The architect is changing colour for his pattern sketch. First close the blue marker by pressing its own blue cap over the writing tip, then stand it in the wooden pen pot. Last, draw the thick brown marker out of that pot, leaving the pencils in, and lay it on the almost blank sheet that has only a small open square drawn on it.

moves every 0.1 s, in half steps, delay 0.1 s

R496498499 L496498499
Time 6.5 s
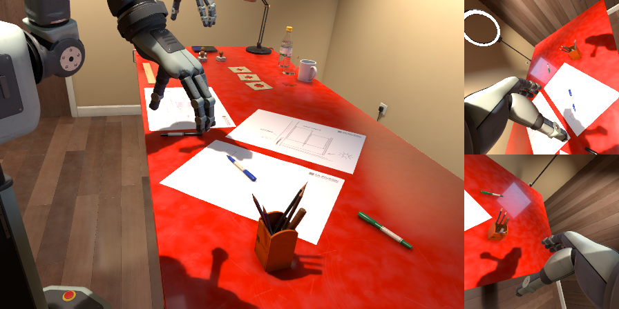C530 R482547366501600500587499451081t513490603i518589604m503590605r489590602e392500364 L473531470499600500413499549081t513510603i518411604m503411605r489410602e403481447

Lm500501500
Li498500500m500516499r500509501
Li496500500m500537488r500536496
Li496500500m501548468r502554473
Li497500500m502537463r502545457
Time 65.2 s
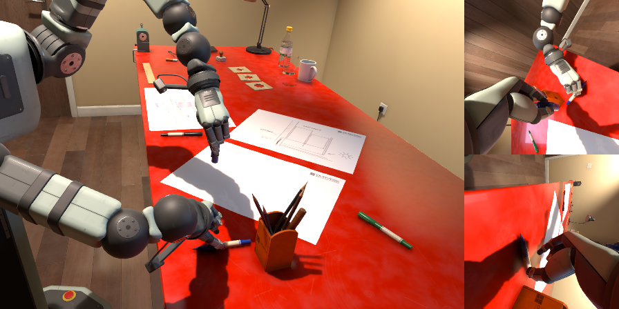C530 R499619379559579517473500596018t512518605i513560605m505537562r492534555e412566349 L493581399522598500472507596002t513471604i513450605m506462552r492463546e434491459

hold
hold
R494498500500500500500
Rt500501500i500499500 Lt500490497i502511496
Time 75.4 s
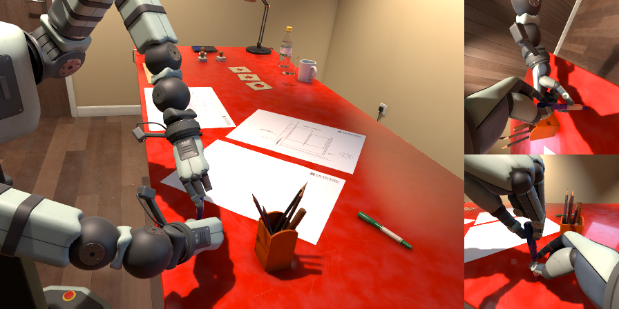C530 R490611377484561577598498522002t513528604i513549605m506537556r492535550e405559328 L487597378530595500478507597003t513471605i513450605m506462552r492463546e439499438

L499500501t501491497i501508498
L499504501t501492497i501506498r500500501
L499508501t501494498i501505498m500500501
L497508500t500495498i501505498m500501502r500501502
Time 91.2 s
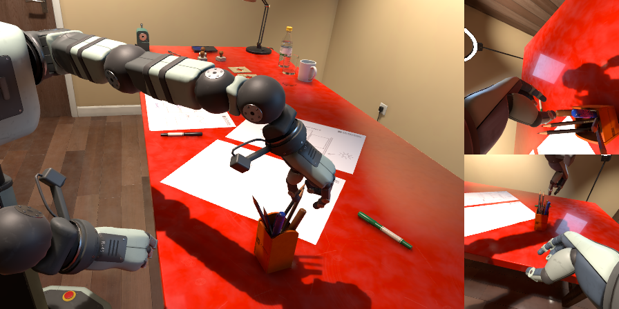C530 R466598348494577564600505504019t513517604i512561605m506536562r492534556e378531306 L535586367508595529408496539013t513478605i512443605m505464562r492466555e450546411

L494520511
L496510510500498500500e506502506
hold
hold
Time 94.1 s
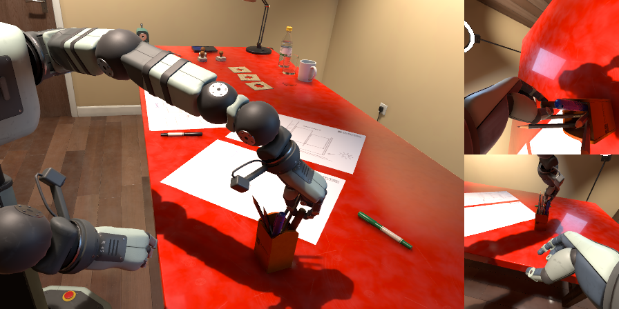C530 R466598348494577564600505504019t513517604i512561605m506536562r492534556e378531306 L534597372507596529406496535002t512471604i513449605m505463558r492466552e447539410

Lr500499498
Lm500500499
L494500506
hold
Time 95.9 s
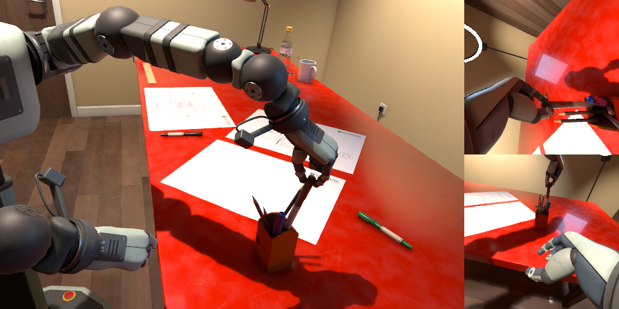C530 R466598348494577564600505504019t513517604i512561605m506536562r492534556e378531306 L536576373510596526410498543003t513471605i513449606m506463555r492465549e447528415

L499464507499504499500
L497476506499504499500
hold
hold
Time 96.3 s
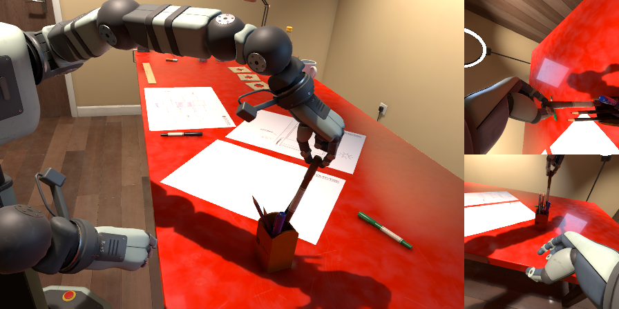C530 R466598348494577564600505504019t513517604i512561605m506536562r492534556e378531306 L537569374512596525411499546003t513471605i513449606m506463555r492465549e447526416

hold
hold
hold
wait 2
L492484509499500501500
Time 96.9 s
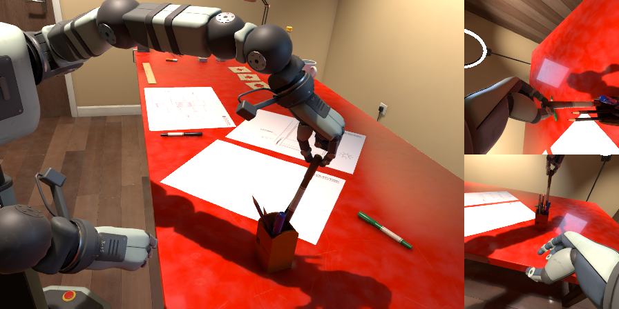C530 R466598348494577564600505504019t513517604i512561605m506536562r492534556e378531306 L537569374512596525411499546003t513471605i513449606m506463555r492465549e447526416

L487462516499498501500
L485436524497496500500
L483422534496496501500
L486428557493494501500
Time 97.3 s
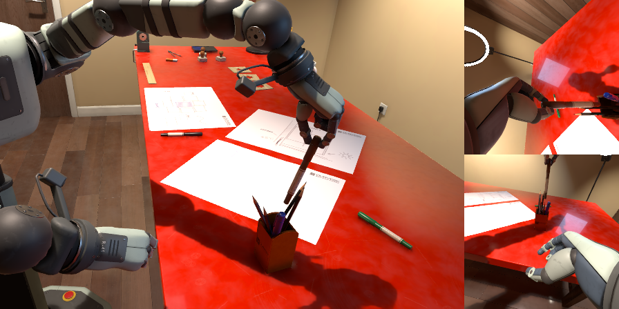C530 R466598348494577564600505504019t513517604i512561605m506536562r492534556e378531306 L535557378510597523410499544003t513471605i513449606m506463555r492465549e445518419

L489448579492490503500
L494476600487486504500t502495498m500500501
L498504613484484504500
L494528612487486504500e492456559
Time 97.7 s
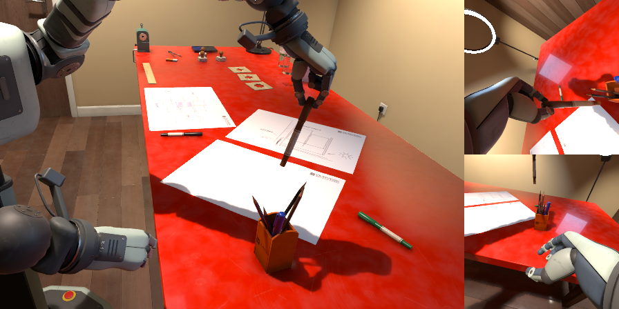C530 R466598348494577564600505504019t513517604i512561605m506536562r492534556e378531306 L534551398506599515406500535003t514471604i513449606m506463556r492465549e440504429

L490548605490488504500
L485568589492490503500t499494499i500506498
L481582577493492501500t499495499
L478588571493492501500
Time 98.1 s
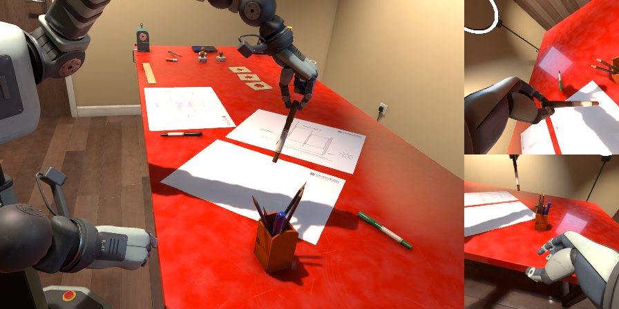C530 R466598348494577564600505504019t513517604i512561605m506536562r492534556e378531306 L532563416503600509404500528003t514472604i513449606m506463556r492465549e438498438

L478588568493492501500
L478588568493494501500
L481586568492494503500
L484580565484494504500
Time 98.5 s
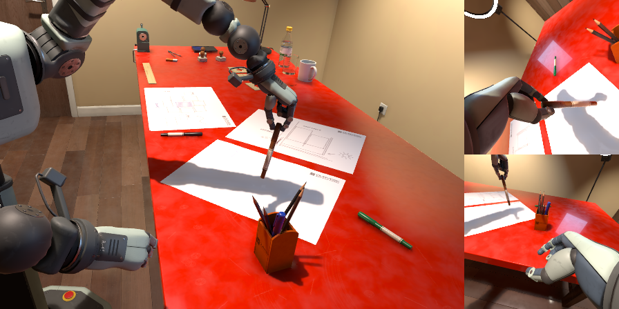C530 R466598348494577564600505504019t513517604i512561605m506536562r492534556e378531306 L528582431501600503403500523003t514472605i513450605m506463556r492465549e441498446

L489572560477496506500
L498562557465498507500
L505556552455500509500
L508556549449500509500
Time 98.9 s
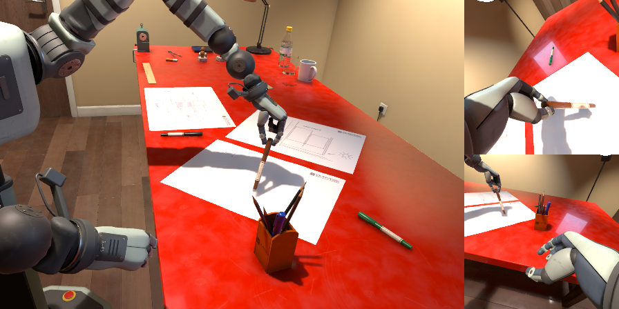C530 R466598348494577564600505504019t513517604i512561605m506536562r492534556e378531306 L527599444495597477402499520003t514472605i513450605m506463556r492465549e451508468

L506556542449500509500
L503558537451500508500
L503554531453500508500
L502548524466500506500
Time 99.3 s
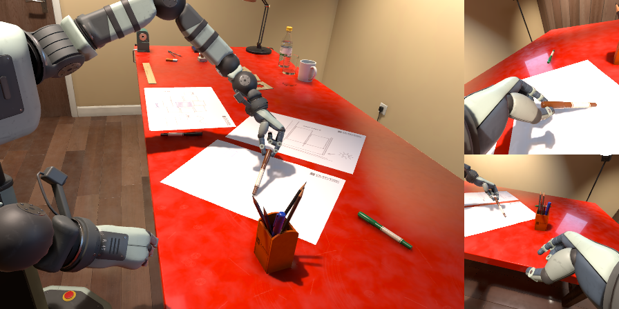C530 R466598348494577564600505504019t513517604i512561605m506536562r492534556e378531306 L529610451489584447402500520003t514472605i513450605m506463556r492465549e456523485

L499542518477500503500
L497536511484500502500
L497534509489500503500
L499530504494498500500
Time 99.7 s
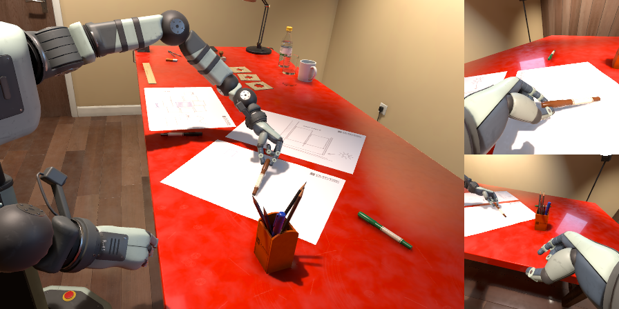C530 R466598348494577564600505504019t513517604i512561605m506536562r492534556e378531306 L529619454486573433402500520003t514472605i513450605m506463556r492465549e457541494

L497524503
L497510500499500499500
L496502499
hold
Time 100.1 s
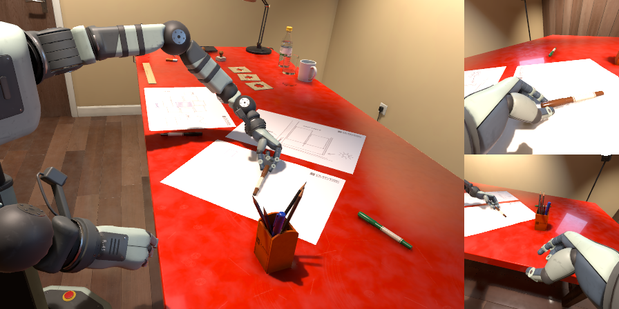C530 R466598348494577564600505504019t513517604i512561605m506536562r492534556e378531306 L529624455486572432402500520003t514472605i513450605m506463556r492465549e458548494

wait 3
L497496497
L497494494t499495498
L497494494
hold
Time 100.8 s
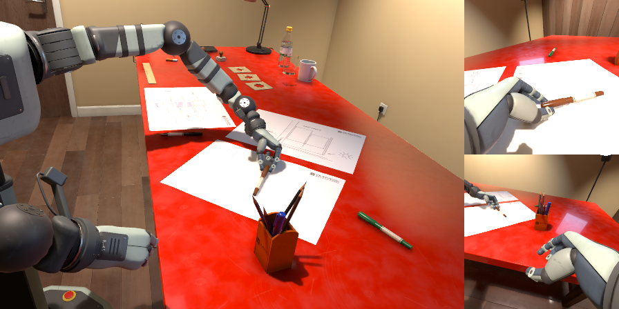C530 R466598348494577564600505504019t513517604i512561605m506536562r492534556e379531306 L530624454486572432402500520003t513472604i513450605m506463556r492465549e458548494

hold
hold
L497498500
L497502500
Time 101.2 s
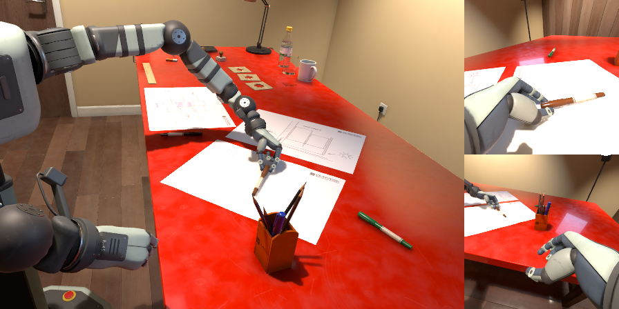C530 R466598348494577564600505504019t513517604i512561605m506536562r492534556e379531306 L530624454486572432402500520003t513472604i513450605m506463556r492465549e458548494

L496506499
L496506499
L497506500
L496496499t499493499i501506498
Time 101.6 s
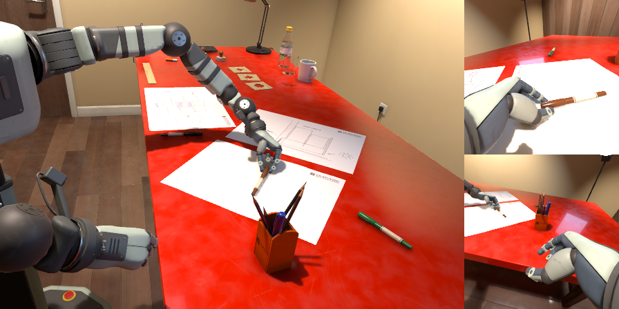C530 R466598348494577564600505504019t513517604i512561605m506536562r492534556e379531306 L530625454486572431402501520003t514472604i513450605m506463556r492465549e458549494

Lm500500499
hold
Lt500493498
hold
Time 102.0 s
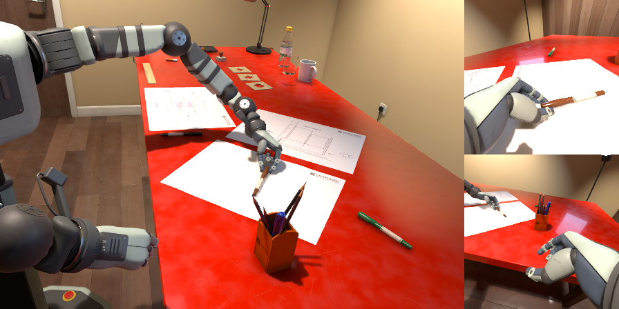C530 R466598348494577564600505504019t513517604i512561605m506536562r492534556e379531306 L530625454486572432402500520003t513472605i513450605m506463555r492465549e458548494

hold
L497496500
L497494500t500495499i501505499
Lt500498500i500502500
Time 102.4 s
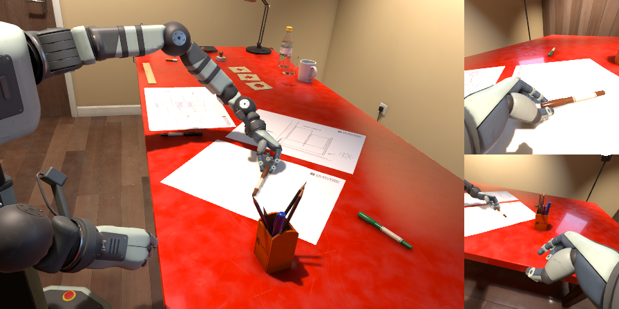C530 R466598348494577564600505504019t513517604i512561605m506536562r492534556e379531306 L530624454486572432402500520003t513472605i513450605m506463555r492465549e458548494

Lt500501500i500499500
hold
Lt500501500
Lt500501500i500499500
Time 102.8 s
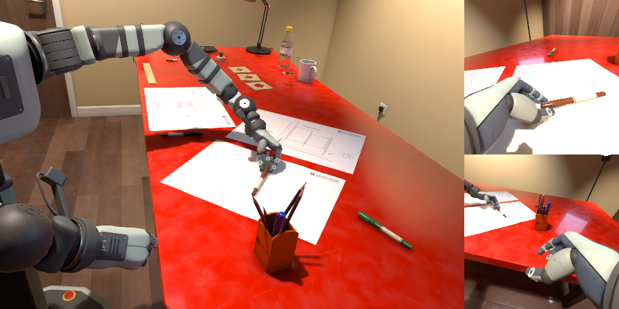C530 R466598348494577564600505504019t513517604i512561605m506536562r492534556e379531306 L530624454486572432402500520005t513473605i513448605m506463555r492465549e458548494

Lt500503500i499497500
Lt500507500i499493500m500500502r500500502
Lm500500504r500501504
Li500496500m500500504r500501504
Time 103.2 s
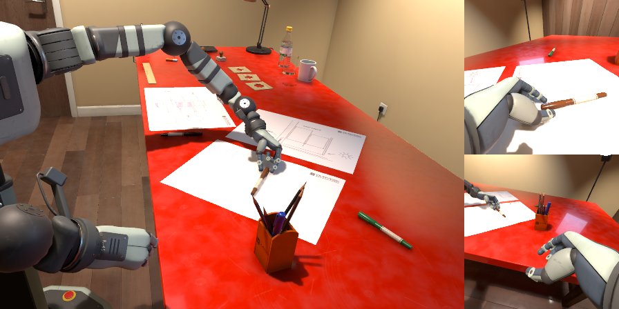C530 R466598348494577564600505504019t513517604i512561605m506536562r492534556e378531306 L530624454486572432402500520011t513477605i512444605m506463556r492465550e458548494

Lm500500504r500501504
Lm500501503
L497496500m500500502
L497486503t500503500i500497500m500500502
L497472506t500504500i500496500
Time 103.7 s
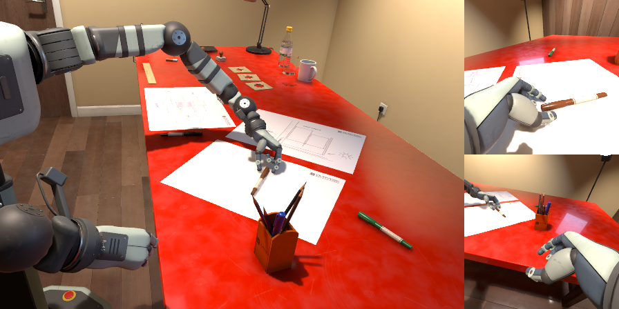C530 R466598348494577564600505504019t513517604i512561605m506536562r492534556e378531306 L530624454486572432402500520015t512480605i513441606m506464561r492467555e458547494

L499452510
L499434516
L499416521
L500406523
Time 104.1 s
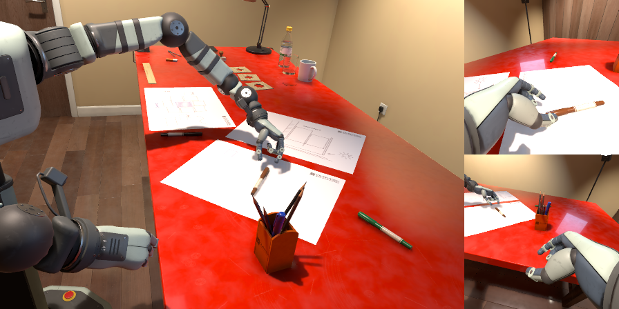C530 R466598348494577564600505504019t513517604i512561605m506536562r492534556e378531306 L530613457486572432402500520021t512484605i513437606m506464562r492467555e455538497

L500410520
L499422518
L499442513
L500460508
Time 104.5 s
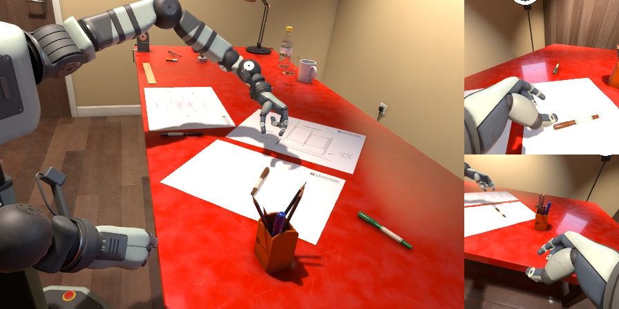C530 R466598348494577564600505504019t513517604i512561605m506536562r492534556e379531306 L531595462487572432402500520021t512484605i513437606m506464562r492467555e451529499

L499480504
L497492500
hold
hold
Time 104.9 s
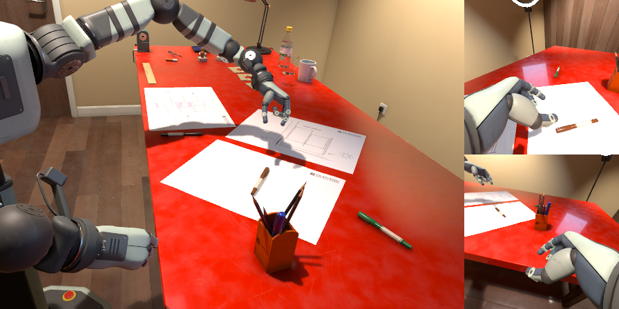C530 R466598348494577564600505504019t513517604i512561605m506536562r492534556e379531306 L532591463486572432402500520021t512484605i513437606m506464562r492467555e450528499

hold
hold
hold
hold
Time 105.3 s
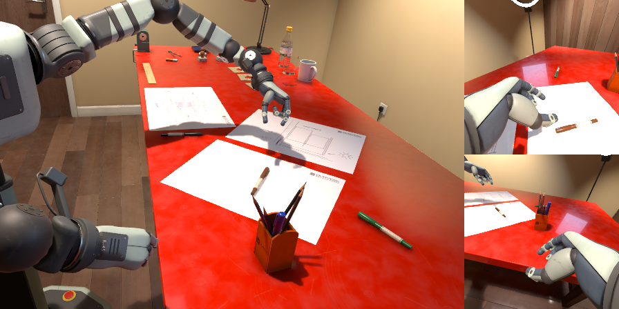C530 R466598348494577564600505504019t513517604i512561605m506536562r492534556e379531306 L532591463486572432402500520021t512484605i513437606m506464562r492467555e450528499

hold
hold
hold
hold
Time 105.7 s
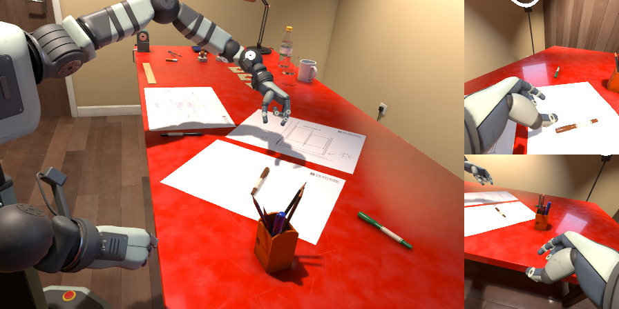C530 R466598348494577564600505504019t513517604i512561605m506536562r492534556e379531306 L532591463486572432402500520021t512484605i513437606m506464562r492467555e450528499

done
